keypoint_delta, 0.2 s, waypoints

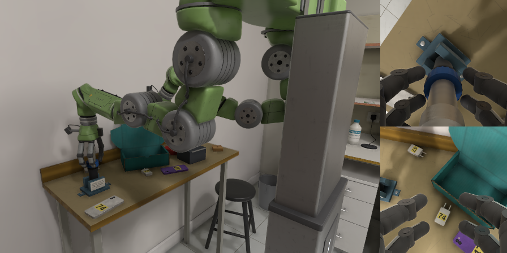R -175 248 1006, -51 82 25, 45 0 89, 35, tips 18 -26 147, 18 25 147, -18 26 147, -18 -25 146. L -373 370 862, 0 100 0, 3 0 100, 41, tips 18 29 147, 18 -29 147, -18 -29 146, -18 29 147. Base. Camera 492, 0 25 97, 100 -2 0

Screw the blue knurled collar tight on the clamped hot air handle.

R500500502502501502497500494t500500500i500501500m500500500r500500499 L500499499500501493500501507t500495500i500505500m500504500r500494500 B500500500
